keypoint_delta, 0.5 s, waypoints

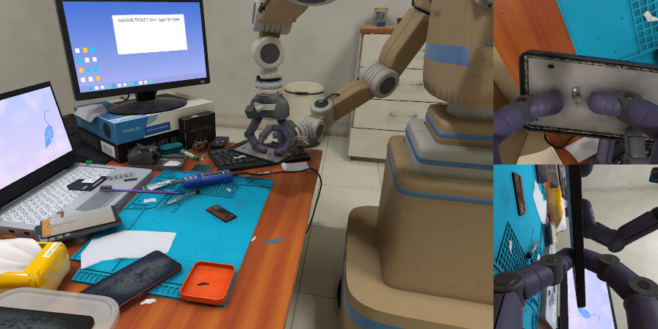R 37 322 884, -64 -3 -77, -5 -100 9, 0, tips 0 -7 145, 0 8 146. L 56 322 824, 5 100 1, -85 3 52, 18, tips 0 17 130, 0 -17 130. Camera 421, 0 39 92, 100 0 0

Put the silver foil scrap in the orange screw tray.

R500500500500504499500495500t500526483i500464475 L500500500508500495492500505t500495500i500505500
